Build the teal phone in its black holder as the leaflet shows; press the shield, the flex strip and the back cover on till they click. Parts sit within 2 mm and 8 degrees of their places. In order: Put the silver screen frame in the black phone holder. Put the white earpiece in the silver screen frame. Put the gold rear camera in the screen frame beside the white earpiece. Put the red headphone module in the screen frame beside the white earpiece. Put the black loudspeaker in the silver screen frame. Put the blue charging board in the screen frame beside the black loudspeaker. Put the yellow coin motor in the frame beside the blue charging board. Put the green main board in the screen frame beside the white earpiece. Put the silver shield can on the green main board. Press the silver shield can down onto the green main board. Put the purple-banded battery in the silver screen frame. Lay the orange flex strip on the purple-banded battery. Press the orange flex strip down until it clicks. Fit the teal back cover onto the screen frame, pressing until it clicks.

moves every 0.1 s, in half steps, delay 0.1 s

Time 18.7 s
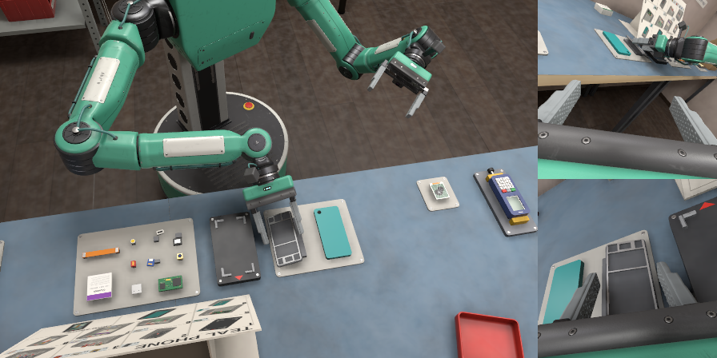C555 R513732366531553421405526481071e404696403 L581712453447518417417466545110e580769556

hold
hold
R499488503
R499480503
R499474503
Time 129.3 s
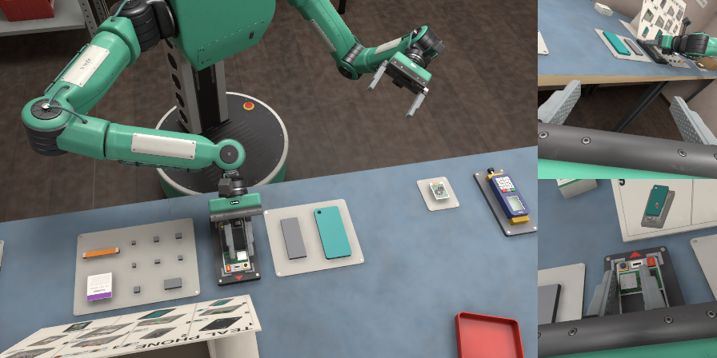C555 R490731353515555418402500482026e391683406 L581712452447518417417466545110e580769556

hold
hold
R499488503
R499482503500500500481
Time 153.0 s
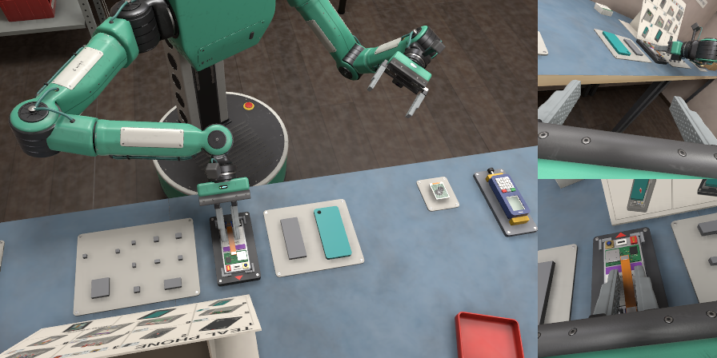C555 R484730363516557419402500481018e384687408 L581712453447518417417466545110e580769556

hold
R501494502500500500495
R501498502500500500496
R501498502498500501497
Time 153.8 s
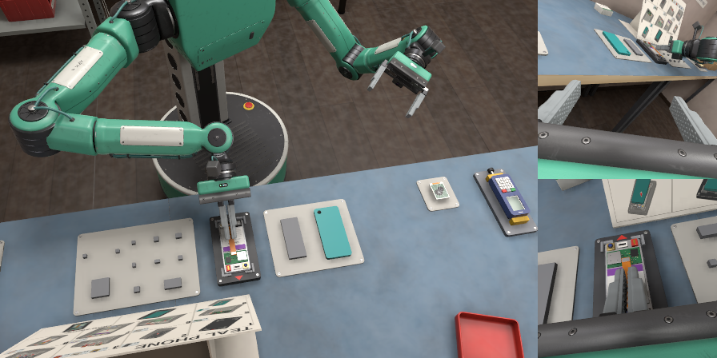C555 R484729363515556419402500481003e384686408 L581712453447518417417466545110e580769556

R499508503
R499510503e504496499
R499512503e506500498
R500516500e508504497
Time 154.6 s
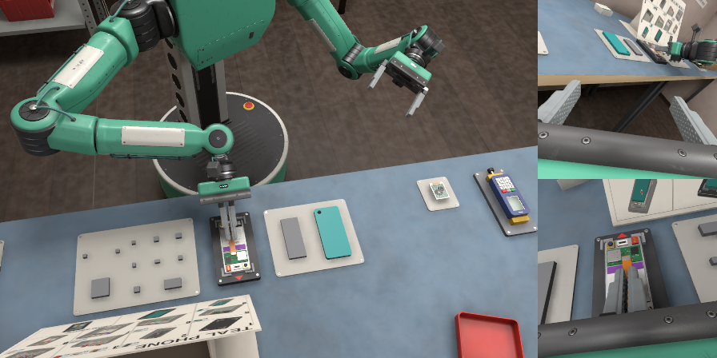C555 R484730364516555418402500481003e384686408 L581712453447518417417466545110e580769556

hold
R496508501
R496500501
R498494501
R498490501
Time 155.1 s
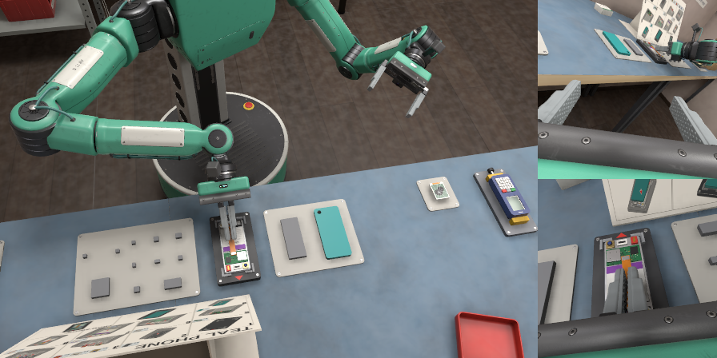C555 R484730364516556418402500481003e384686408 L581712453447518417417466545110e580769556

R499488503
hold
hold
hold
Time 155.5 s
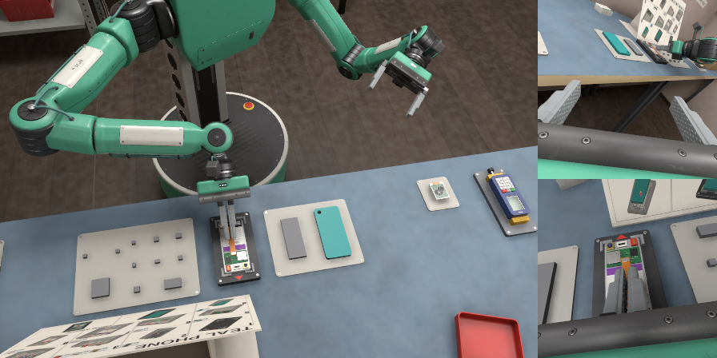C555 R484729364515557419402500481003e384686408 L581712453447518417417466545110e580769556

R505488503504500501500
R516480503511500503540
R535480505523500505540
R556488509534500506540
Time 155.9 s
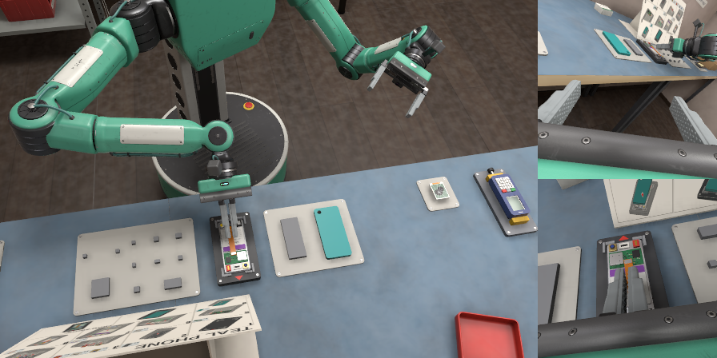C555 R485727364515560421402500481013e385685407 L581712453447518417417466545110e580769556

R580494514538500506536
R597498519538500506500e608478481
R604500521538500506500
R603500519538500506500
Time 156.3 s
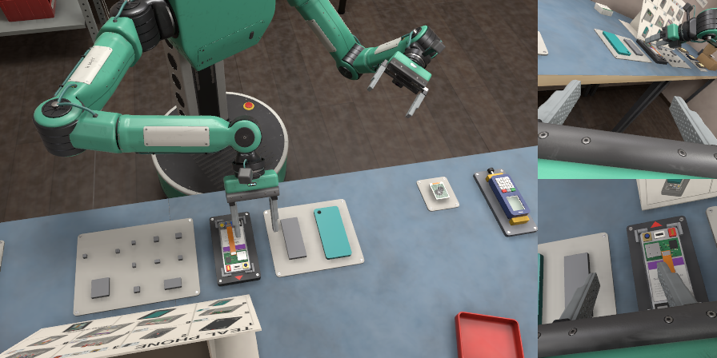C555 R501726366511579439402500482071e402680404 L581712453447518417417466545110e580769556

R603502519538500506500
R603502519538500506500
R603502519538500506500
R597506519538500506500
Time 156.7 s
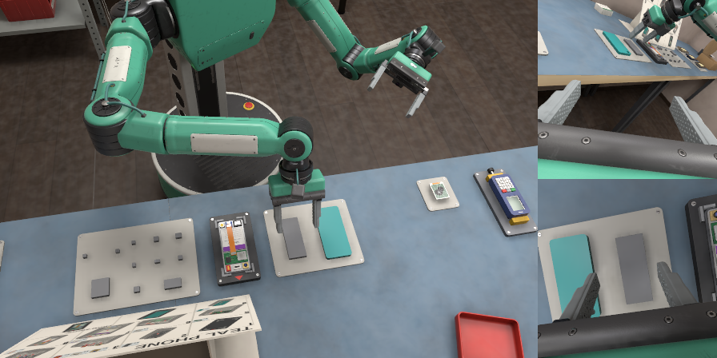C555 R523726369506593464402499482071e428679403 L581712453447518417417466545110e580769556

R572514514538500506500
R545518508535500505500
R520520504528500503500
R507516502522500503500
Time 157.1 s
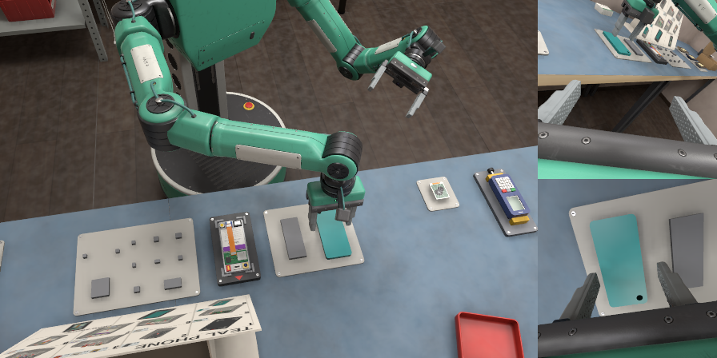C555 R540729372501600491402499482071e452682409 L582712453447518417417466545110e580769556

R498508501
hold
R496498501
hold
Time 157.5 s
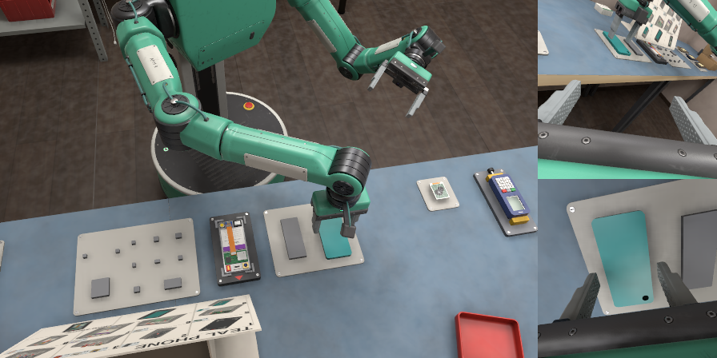C555 R541731372499600501402499482071e457684411 L582712453447518417417466545110e580769556

hold
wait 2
R496498499
hold
hold
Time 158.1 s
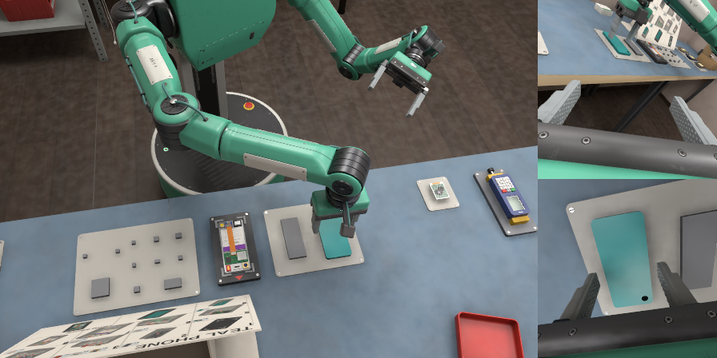C555 R541731372499600501402499482071e457684411 L581712453447518417417466545110e580769556

hold
R501506502
R501516502499502498500
R501518502
R498514501500502500494
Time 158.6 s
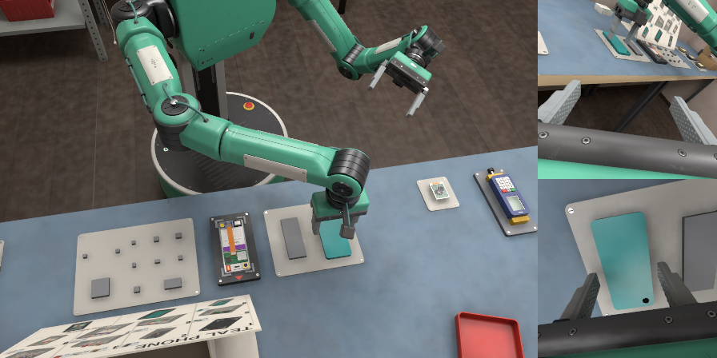C555 R541733372500600500402500483071e457685410 L581712453447518417417466545110e580769556

R499508503
R499504503
R496500501
R496500501500498500460
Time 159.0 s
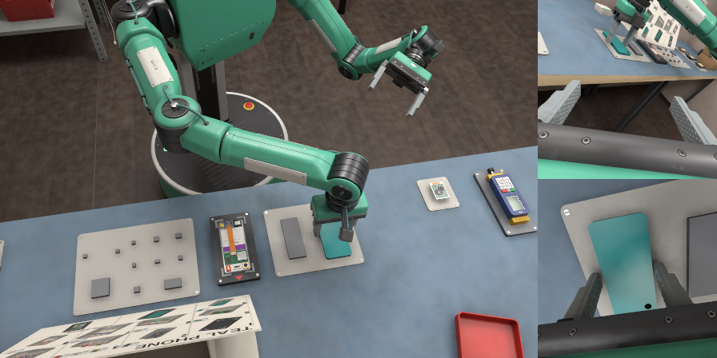C555 R541736372500600501401500483065e457686410 L581712453447518417417466545110e580769556

R498498501500500500460
R499498503500500500490
R498498501500500500490
R496498501500500500490
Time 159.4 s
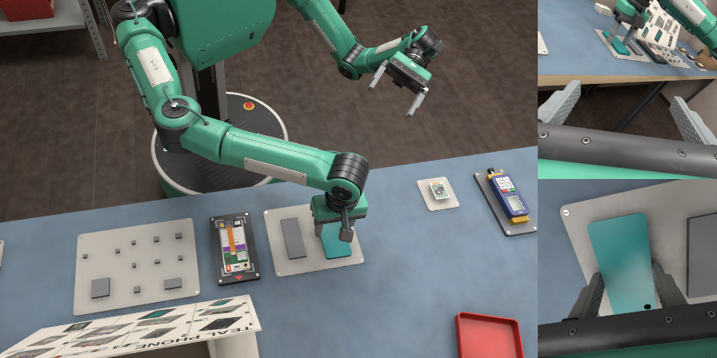C555 R541736372500600500401500483058e457686410 L581712453447518417417466545110e580769556

R496500501
hold
hold
R498490501500494500500
R498480501500488500500
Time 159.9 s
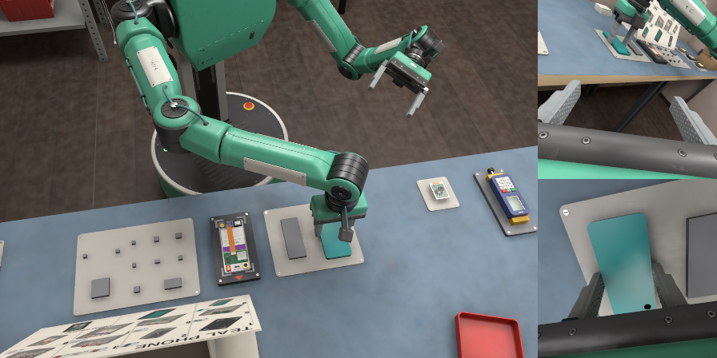C555 R541736372500600501401500483058e457686410 L581712453447518417417466545110e580769556

R496472501500478500500
R492470503500468500500
R490472501499462498500
R487476498499460498500
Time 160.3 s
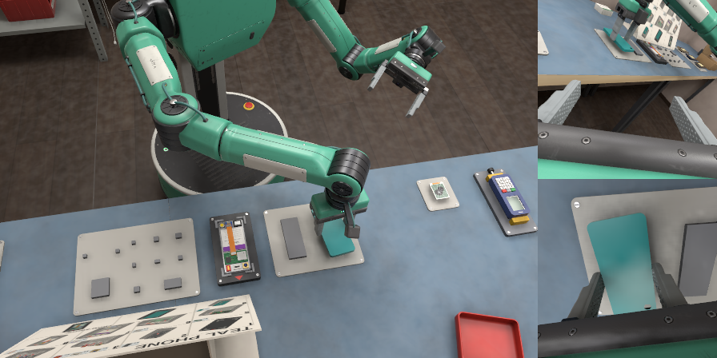C555 R541731372499600501405499468058e457684410 L581712453447518417417466545110e580769556

R482482497500462500500
R480484498500462500500
R478488497500462500500
R475492495500462500500
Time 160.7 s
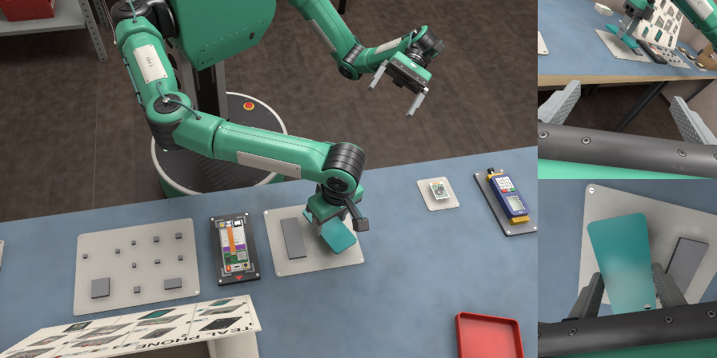C555 R538727371500600500418500442058e453682409 L581712453447518417417466545110e580769556

R475496495500460500500
R473498496500462500500
R474498498500462500500
R474498498500462500500
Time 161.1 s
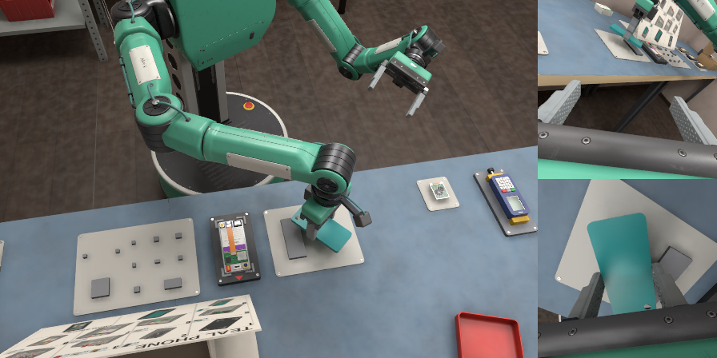C555 R533727370500600500438500421058e448682407 L581712453447518417417466545110e580769556

R476498497500462500500
R475498495500462500500
R473498496500460500500
R474498498500462500500
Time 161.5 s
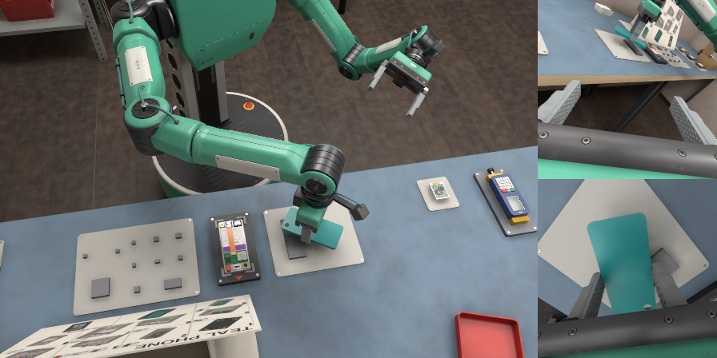C555 R528727369500600500463500407058e443682406 L581712453447518417417466545110e580769556

R474498498502462499500
R474498498502462499500
R472498497500462500500
R472498499500462500500
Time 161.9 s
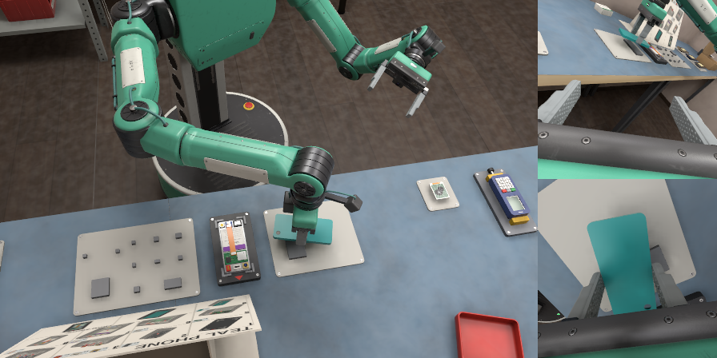C555 R522727368500600501491501400058e438683404 L581712453447518417417466545110e580769556

R472498499500462500500
R474498498500462500500
R473498496500462500500
R472498497500460500500
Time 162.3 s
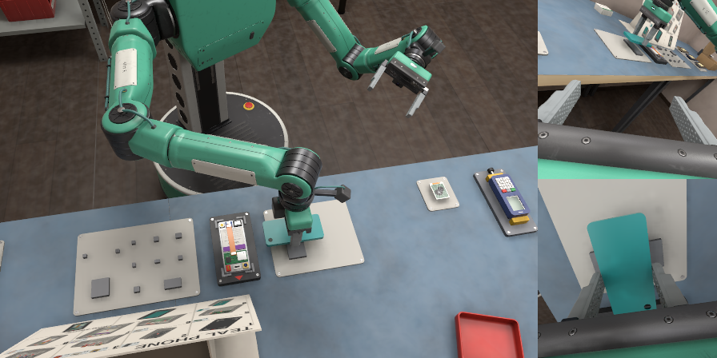C555 R517727367500600501520501402058e432683403 L581712453447518417417466545110e580769556

R472498497500460500500
R472496499500462500500
R472498499500462500500
R472498497500462500500
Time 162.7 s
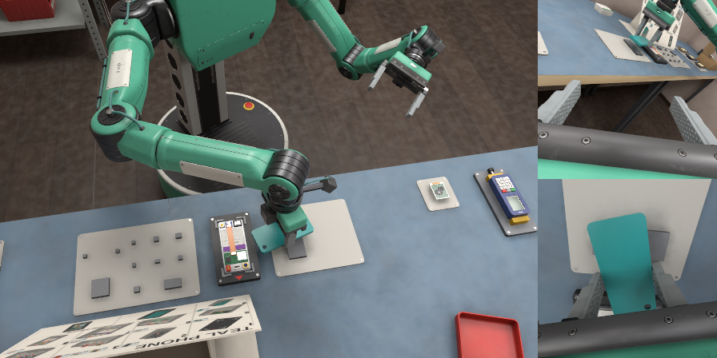C555 R511727366500600501547501412058e427684403 L581712453447518417417466545110e580769556

R472498497500462500500
R472498497500462500500
R472498497500462500500
R469498495500462500500
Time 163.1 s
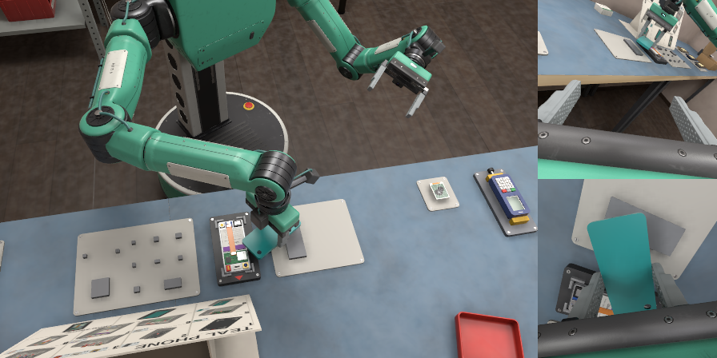C555 R505727365500600501570501429058e421684402 L581712453447518417417466545110e580769556

R470498497500462500500
R472498497500462500500
R471498495500462500500
R471498495500462500500e483498499
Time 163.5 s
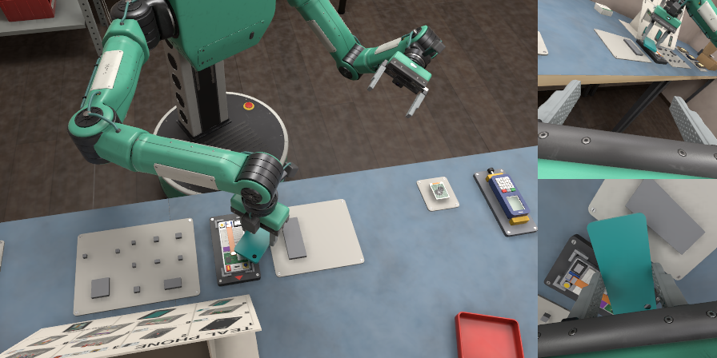C555 R499726364500600501587500451058e416685402 L581712453447518417417466545110e580769556

R469498495500462500500e483496499
R470498497500460500500
R471500495501460502500
R473500494501462502500
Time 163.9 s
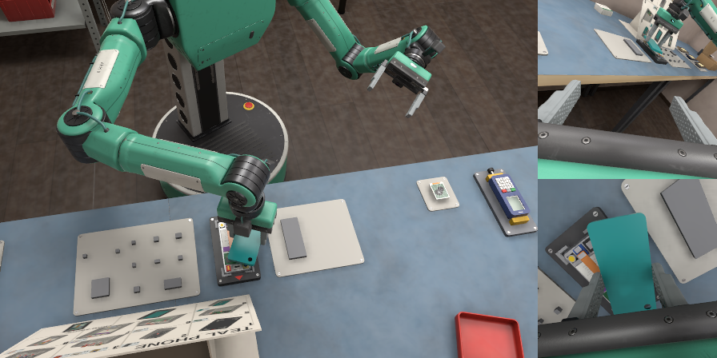C555 R493727363500600501598500478058e410684402 L581712453447518417417466545110e580768556

R471504495500462500500
R473508496500464500500
R480510498500470500500
R489510499500478500500
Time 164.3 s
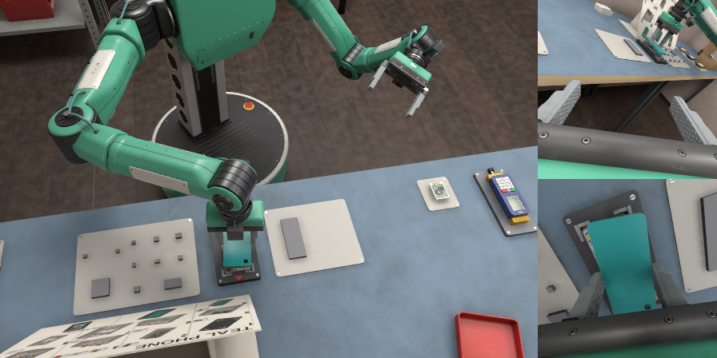C555 R487728361499600501600501507058e406685403 L581712453447518417417466545110e580768556

R494508500500488500500
R498504501
hold
hold
